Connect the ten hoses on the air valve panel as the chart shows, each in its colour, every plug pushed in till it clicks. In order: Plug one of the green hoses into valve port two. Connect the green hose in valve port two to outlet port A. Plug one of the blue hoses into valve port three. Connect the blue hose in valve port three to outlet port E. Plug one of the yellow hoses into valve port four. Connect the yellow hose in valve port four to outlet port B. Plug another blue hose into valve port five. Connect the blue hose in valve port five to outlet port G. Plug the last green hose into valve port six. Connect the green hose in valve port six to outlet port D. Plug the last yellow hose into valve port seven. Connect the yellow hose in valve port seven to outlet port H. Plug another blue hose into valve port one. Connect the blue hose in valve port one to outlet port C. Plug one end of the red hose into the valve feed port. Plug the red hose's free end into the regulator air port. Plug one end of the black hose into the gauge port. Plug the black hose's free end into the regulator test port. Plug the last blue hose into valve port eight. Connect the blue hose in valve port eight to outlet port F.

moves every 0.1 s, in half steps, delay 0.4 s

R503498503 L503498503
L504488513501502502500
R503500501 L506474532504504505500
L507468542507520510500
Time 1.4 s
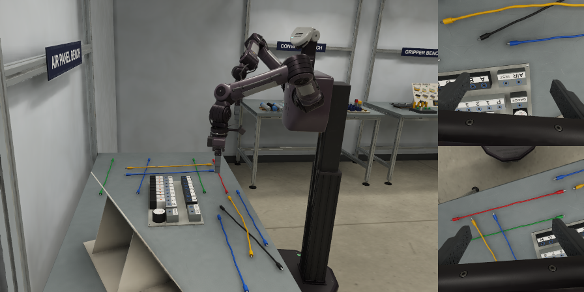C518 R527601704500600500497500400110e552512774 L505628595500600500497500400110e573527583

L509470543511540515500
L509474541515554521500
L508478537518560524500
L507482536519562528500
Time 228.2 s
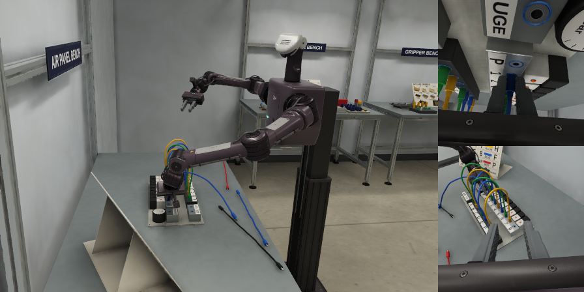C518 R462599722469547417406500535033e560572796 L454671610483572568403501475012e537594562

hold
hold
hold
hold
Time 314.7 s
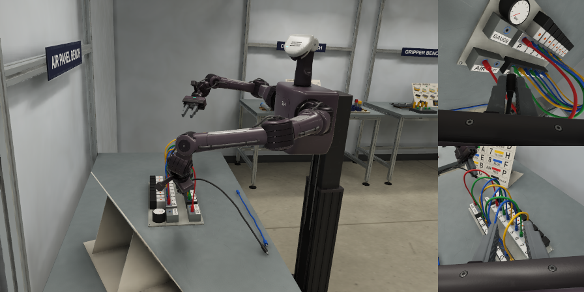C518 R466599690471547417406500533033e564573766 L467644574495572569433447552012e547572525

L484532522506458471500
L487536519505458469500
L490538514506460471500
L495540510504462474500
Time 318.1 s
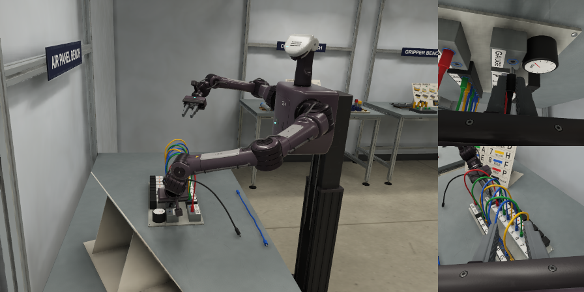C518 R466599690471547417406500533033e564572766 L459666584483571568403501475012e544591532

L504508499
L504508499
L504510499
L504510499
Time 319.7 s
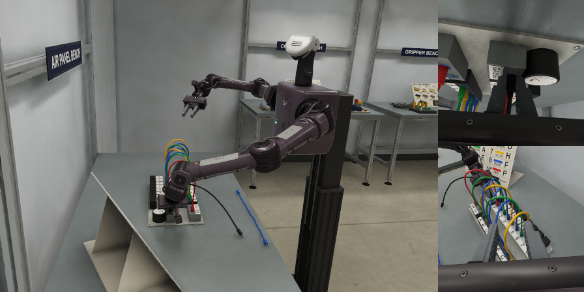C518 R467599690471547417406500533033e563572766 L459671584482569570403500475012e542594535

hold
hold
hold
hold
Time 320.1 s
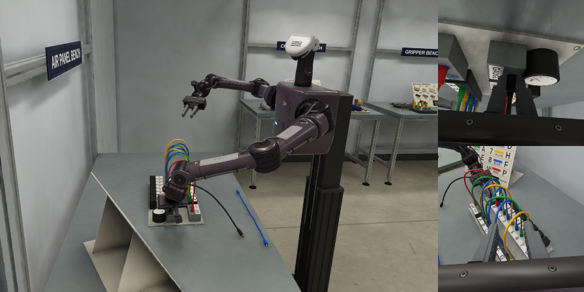C518 R466599690471547417406500533033e563572766 L459671584483570569403501475012e542594534

hold
hold
hold
hold
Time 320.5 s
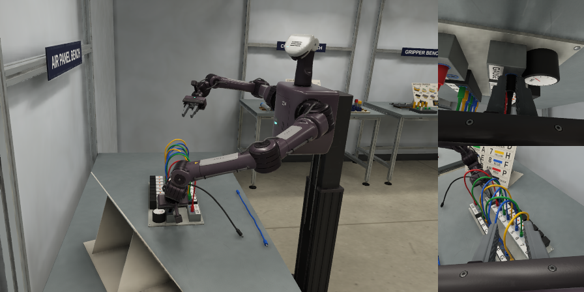C518 R466599690471547417406500533033e563572766 L459671584483570569403501475012e543594534

hold
hold
hold
hold
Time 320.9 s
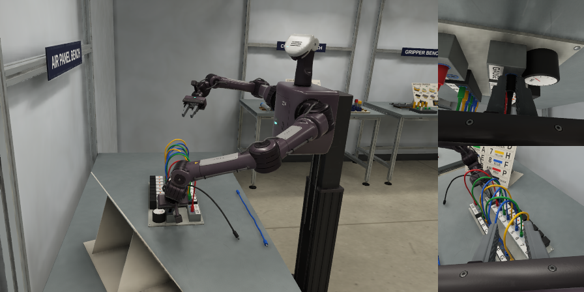C518 R466599690471547417406500533033e563572766 L459671584483570569403501475012e543594534

hold
hold
hold
hold
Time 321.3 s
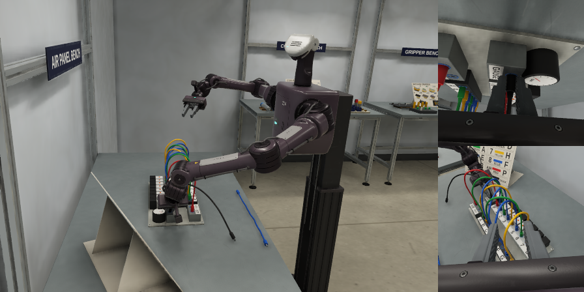C518 R466599690471547417406500533033e564572766 L459671584483570569403501475012e543594534

hold
hold
hold
hold
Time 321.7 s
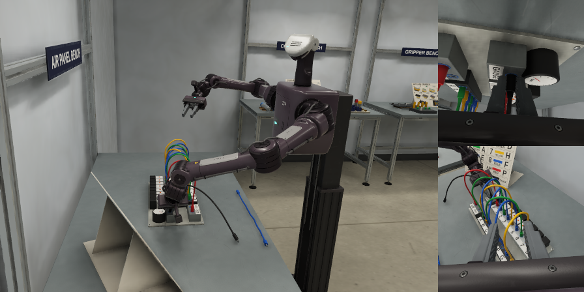C518 R466599690471547417406500533033e564572766 L459671584483570569403501475012e543594534

hold
hold
hold
hold
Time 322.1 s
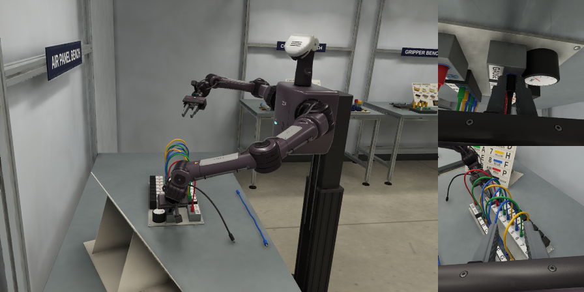C518 R466599690471547417406500533033e564572766 L459671584483570569403501475012e543594534

hold
hold
hold
hold
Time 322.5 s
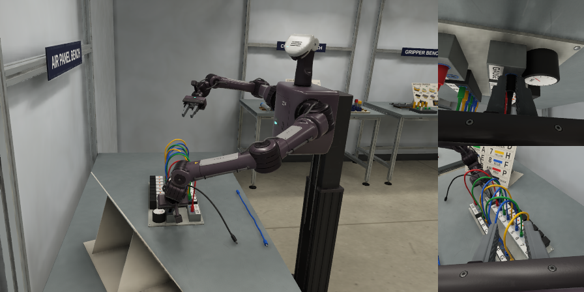C518 R466599690471547417406500533033e564572766 L459671584483570569403501475012e543594534

hold
hold
hold
hold
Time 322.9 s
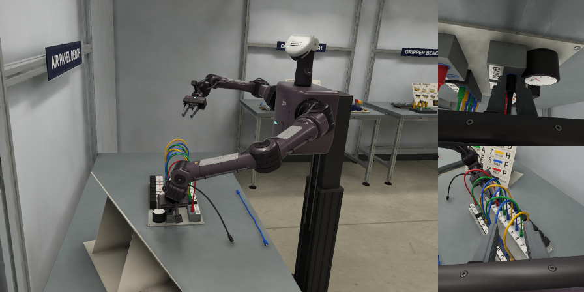C518 R466599690471547417406500533033e564572766 L459671584483570569403501475012e543594534

hold
hold
hold
hold
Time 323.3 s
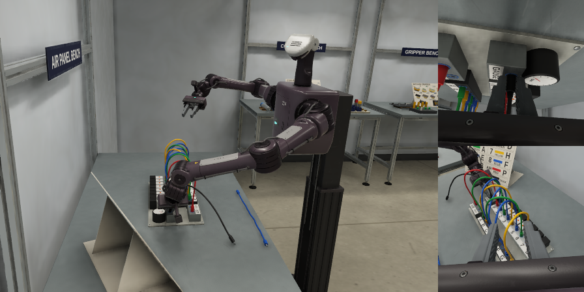C518 R466599690471547417406500533033e563572766 L459671584483570569403501475012e543594534

hold
hold
hold
hold
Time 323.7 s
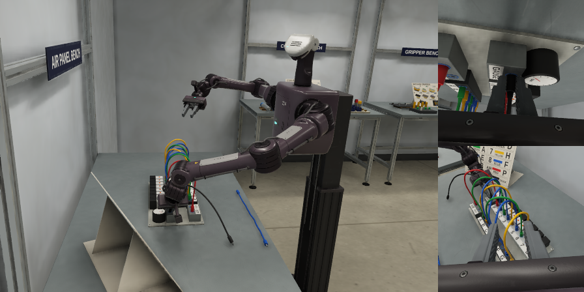C518 R466599690471547417406500533033e563572766 L459671584483570569403501475012e543594534

hold
hold
hold
hold
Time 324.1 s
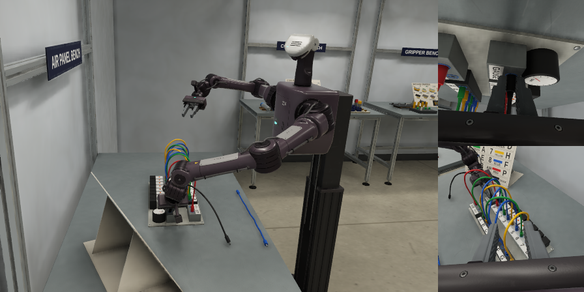C518 R466599690471547417406500533033e564572766 L459671584483570569403501475012e543594534

hold
hold
hold
hold
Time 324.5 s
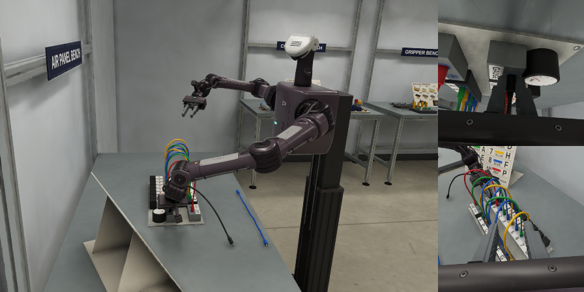C518 R466599690471547417406500533033e564572766 L459671584483570569403501475012e543594534

hold
hold
hold
hold
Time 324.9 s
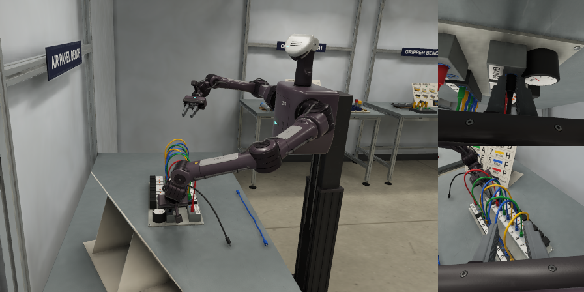C518 R466599690471547417406500533033e564572766 L459671584483570569403501475012e543594534

hold
hold
hold
hold
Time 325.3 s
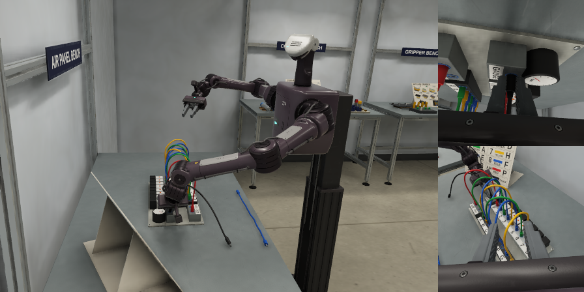C518 R466599690471547417406500533033e564572766 L459671584483570569403501475012e543594534

hold
hold
hold
hold
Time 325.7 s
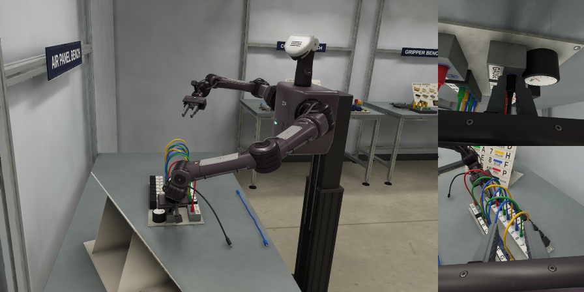C518 R466599690471547417406500533033e564572766 L459671584483570569403501475012e543594534

hold
hold
hold
hold
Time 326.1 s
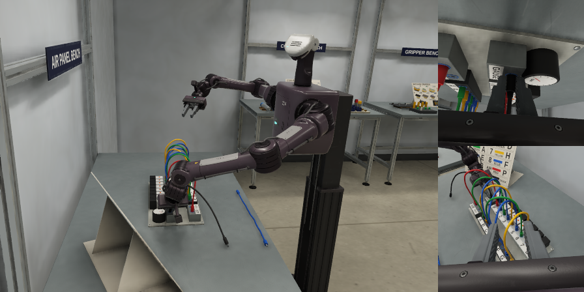C518 R466599690471547417406500533033e564572766 L459671584483570569403501475012e543594534

hold
hold
hold
hold
